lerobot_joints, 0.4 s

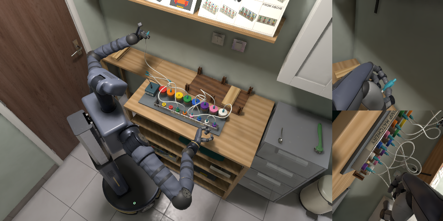R joints 33 81 -69 125 -62 -39 44, 530 -315 1019, 94 -34 -4, 34 94 5, 11, tips 17 29 107, 18 65 108, 6 44 74, -10 41 66, -22 40 59. L joints 69 76 -46 112 35 -89 129, 580 493 1229, 82 -4 -58, -5 -100 0, 2, tips 19 -34 106, 19 -58 107, 7 -45 63, -10 -43 56, -22 -42 51. Torso joints 722. Base. Camera -60 -730 2204, 31 49 -81, 83 -56 -3
{"right_j1.pos": 32.6, "right_j2.pos": 81.0, "right_j3.pos": -68.7, "right_j4.pos": 125.4, "right_j5.pos": -62.0, "right_j6.pos": -38.7, "right_j7.pos": 43.5, "right_grip.pos": 11, "right_thumb_x.pos": 17.2, "right_thumb_y.pos": 29.0, "right_thumb_z.pos": 106.5, "right_index_x.pos": 17.5, "right_index_y.pos": 65.4, "right_index_z.pos": 108.0, "right_middle_x.pos": 6.4, "right_middle_y.pos": 43.7, "right_middle_z.pos": 74.0, "right_ring_x.pos": -10.0, "right_ring_y.pos": 40.6, "right_ring_z.pos": 65.7, "right_little_x.pos": -21.6, "right_little_y.pos": 39.6, "right_little_z.pos": 59.3, "left_j1.pos": 69.3, "left_j2.pos": 75.7, "left_j3.pos": -46.0, "left_j4.pos": 111.6, "left_j5.pos": 35.1, "left_j6.pos": -88.6, "left_j7.pos": 128.6, "left_grip.pos": 3, "left_thumb_x.pos": 19.1, "left_thumb_y.pos": -34.0, "left_thumb_z.pos": 106.0, "left_index_x.pos": 18.9, "left_index_y.pos": -57.8, "left_index_z.pos": 107.2, "left_middle_x.pos": 6.5, "left_middle_y.pos": -45.2, "left_middle_z.pos": 62.9, "left_ring_x.pos": -10.1, "left_ring_y.pos": -42.8, "left_ring_z.pos": 55.6, "left_little_x.pos": -22.1, "left_little_y.pos": -42.0, "left_little_z.pos": 51.1, "t1.pos": 722.2, "forward.pos": 0.0, "left.pos": 0.0, "turn_left.pos": 0.0}

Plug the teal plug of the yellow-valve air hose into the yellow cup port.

{"right_j1.pos": 32.6, "right_j2.pos": 81.0, "right_j3.pos": -68.7, "right_j4.pos": 125.4, "right_j5.pos": -61.9, "right_j6.pos": -38.7, "right_j7.pos": 43.5, "right_grip.pos": 11, "right_thumb_x.pos": 17.3, "right_thumb_y.pos": 29.1, "right_thumb_z.pos": 106.5, "right_index_x.pos": 17.2, "right_index_y.pos": 65.4, "right_index_z.pos": 107.9, "right_middle_x.pos": 6.4, "right_middle_y.pos": 43.7, "right_middle_z.pos": 73.7, "right_ring_x.pos": -10.0, "right_ring_y.pos": 40.6, "right_ring_z.pos": 65.8, "right_little_x.pos": -21.4, "right_little_y.pos": 39.6, "right_little_z.pos": 59.4, "left_j1.pos": 70.1, "left_j2.pos": 74.2, "left_j3.pos": -44.4, "left_j4.pos": 119.9, "left_j5.pos": 36.7, "left_j6.pos": -92.1, "left_j7.pos": 128.0, "left_grip.pos": 0, "left_thumb_x.pos": 20.6, "left_thumb_y.pos": -41.2, "left_thumb_z.pos": 102.9, "left_index_x.pos": 19.9, "left_index_y.pos": -49.8, "left_index_z.pos": 103.2, "left_middle_x.pos": 6.6, "left_middle_y.pos": -44.4, "left_middle_z.pos": 63.6, "left_ring_x.pos": -10.4, "left_ring_y.pos": -42.3, "left_ring_z.pos": 56.1, "left_little_x.pos": -21.7, "left_little_y.pos": -42.1, "left_little_z.pos": 51.3, "t1.pos": 722.2, "forward.pos": 0.0, "left.pos": 0.0, "turn_left.pos": 0.0}
